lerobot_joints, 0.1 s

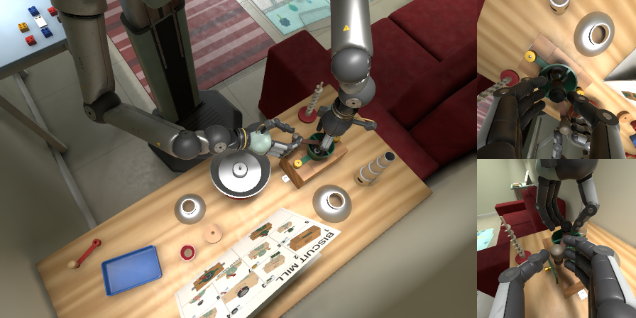R joints 10 24 -17 101 -48 -9 118, 579 -27 191, 50 81 -31, 85 -52 0, 22, tips 0 -21 145, 23 19 147, 0 19 147, -23 19 147. L joints 100 -2 -128 56 -62 29 -93, 649 41 195, 0 0 -100, 42 -91 0, 34, tips 0 26 145, 23 -25 146, 0 -25 147, -23 -25 146. Torso joints 801. Base. Camera 741 -427 977, -26 28 -92, 70 72 2
{"right_j1.pos": 10.5, "right_j2.pos": 24.0, "right_j3.pos": -17.3, "right_j4.pos": 100.6, "right_j5.pos": -47.8, "right_j6.pos": -9.2, "right_j7.pos": 118.0, "right_grip.pos": 18, "right_thumb_x.pos": 0.0, "right_thumb_y.pos": -20.6, "right_thumb_z.pos": 145.0, "right_index_x.pos": 23.0, "right_index_y.pos": 19.1, "right_index_z.pos": 146.9, "right_middle_x.pos": 0.0, "right_middle_y.pos": 19.2, "right_middle_z.pos": 146.7, "right_ring_x.pos": -23.0, "right_ring_y.pos": 19.1, "right_ring_z.pos": 146.9, "left_j1.pos": 100.2, "left_j2.pos": -1.8, "left_j3.pos": -128.1, "left_j4.pos": 56.2, "left_j5.pos": -61.8, "left_j6.pos": 29.3, "left_j7.pos": -92.9, "left_grip.pos": 27, "left_thumb_x.pos": 0.0, "left_thumb_y.pos": 26.5, "left_thumb_z.pos": 145.0, "left_index_x.pos": 23.0, "left_index_y.pos": -25.0, "left_index_z.pos": 146.3, "left_middle_x.pos": 0.0, "left_middle_y.pos": -25.5, "left_middle_z.pos": 146.5, "left_ring_x.pos": -23.0, "left_ring_y.pos": -25.1, "left_ring_z.pos": 146.3, "t1.pos": 801.1, "forward.pos": 0.0, "left.pos": 0.0, "turn_left.pos": 0.0}

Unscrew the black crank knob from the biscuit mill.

{"right_j1.pos": 10.5, "right_j2.pos": 24.0, "right_j3.pos": -17.3, "right_j4.pos": 100.6, "right_j5.pos": -47.9, "right_j6.pos": -9.2, "right_j7.pos": 118.1, "right_grip.pos": 17, "right_thumb_x.pos": 0.0, "right_thumb_y.pos": -20.5, "right_thumb_z.pos": 145.0, "right_index_x.pos": 23.0, "right_index_y.pos": 19.1, "right_index_z.pos": 147.1, "right_middle_x.pos": 0.0, "right_middle_y.pos": 18.6, "right_middle_z.pos": 146.8, "right_ring_x.pos": -23.0, "right_ring_y.pos": 19.2, "right_ring_z.pos": 147.1, "left_j1.pos": 100.9, "left_j2.pos": -1.7, "left_j3.pos": -129.0, "left_j4.pos": 57.3, "left_j5.pos": -60.8, "left_j6.pos": 29.6, "left_j7.pos": -119.8, "left_grip.pos": 27, "left_thumb_x.pos": 0.0, "left_thumb_y.pos": 27.1, "left_thumb_z.pos": 144.2, "left_index_x.pos": 23.0, "left_index_y.pos": -24.8, "left_index_z.pos": 146.2, "left_middle_x.pos": 0.0, "left_middle_y.pos": -25.8, "left_middle_z.pos": 146.5, "left_ring_x.pos": -23.0, "left_ring_y.pos": -24.8, "left_ring_z.pos": 146.3, "t1.pos": 801.0, "forward.pos": 0.1, "left.pos": 0.0, "turn_left.pos": 0.0}
